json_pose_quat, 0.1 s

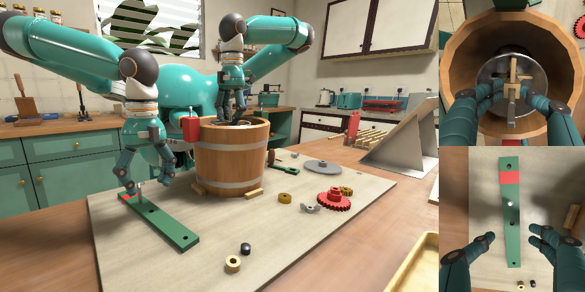R 530 -136 94, -1 -2 -100, -47 88 -1, 56, tips 0 -37 146, 12 36 147, -12 36 147. L 424 97 204, -1 -1 -100, 97 23 -1, 21, tips 0 19 145, 12 -19 146, -12 -19 146. Base. Camera 967 -123 296, -91 31 -28, 33 95 0
{"right": {"position": [0.530, -0.136, 0.094], "rotation": [0.009, 0.242, -0.970, 0.006], "gripper": 0.056, "thumb": [0.000, -0.037, 0.146], "index": [0.012, 0.036, 0.147], "middle": [-0.012, 0.036, 0.147]}, "left": {"position": [0.424, 0.097, 0.204], "rotation": [0.001, -0.621, -0.784, 0.006], "gripper": 0.021, "thumb": [0.000, 0.019, 0.145], "index": [0.012, -0.019, 0.146], "middle": [-0.012, -0.019, 0.146]}, "base": [0.000, 0.000, 0.000]}

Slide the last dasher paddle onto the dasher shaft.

{"left": {"position": [0.423, 0.097, 0.201], "rotation": [-0.002, -0.644, -0.765, 0.004], "gripper": 0.006, "thumb": [0.000, 0.006, 0.140], "index": [0.012, -0.009, 0.143], "middle": [-0.012, -0.009, 0.143]}}
